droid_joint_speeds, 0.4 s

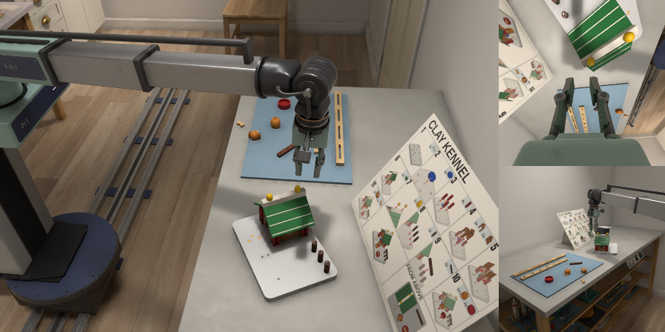R joints 17 97 247 246 3 -98 78, 952 -269 171, -1 5 -100, -100 9 1, 27. Torso joints 615. Camera 936 -1012 826, -12 74 -66, 99 12 -4

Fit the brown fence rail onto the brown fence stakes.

[-0.27, -0.04, -0.058, -0.058, -0.05, 0.06, 0.91, 0.72, 0.000]
